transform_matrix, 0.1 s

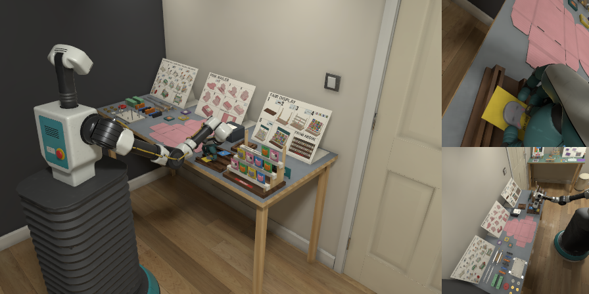R 606 -268 819, 0 0 -100, 37 93 0, 22, tips 17 21 106, 17 73 107, 6 44 74, -10 40 66, -22 39 59. Base. Camera -826 -1214 1798, 75 46 -47, 52 -85 0
matrix: -0.930 0.366 0.002 0.606 0.366 0.930 0.000 -0.268 -0.002 0.000 -1.000 0.819; gripper: 0.022; thumb: 0.017 0.021 0.106; index: 0.017 0.073 0.107; middle: 0.006 0.044 0.074; ring: -0.010 0.040 0.066; little: -0.022 0.039 0.059
base: 0.000 0.000 0.000

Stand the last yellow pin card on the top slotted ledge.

matrix: -0.930 0.367 0.002 0.606 0.367 0.930 -0.001 -0.269 -0.003 0.000 -1.000 0.817; gripper: 0.023; index: 0.016 0.073 0.107
